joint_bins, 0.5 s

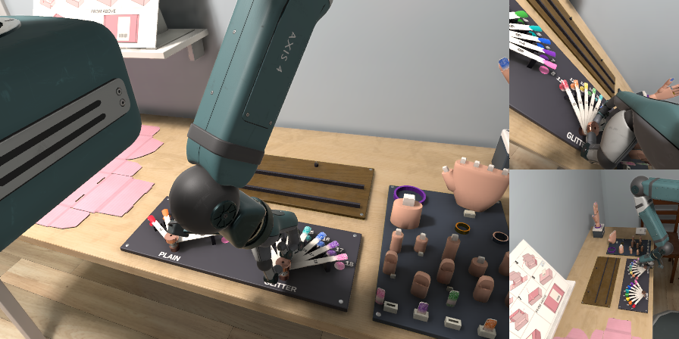R joints 30 83 132 -72 -21, 302 -139 831, -8 -21 -97, 97 -23 -3, 8, tips 17 31 107, 18 63 108, 7 44 68. Torso joints 863. Base. Camera -45 -256 1273, 76 33 -56, 34 -93 -9

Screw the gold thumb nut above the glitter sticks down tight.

136 131 129 124 190 0 128 128 128 128 128 128 128 128 126 128 128 128 128
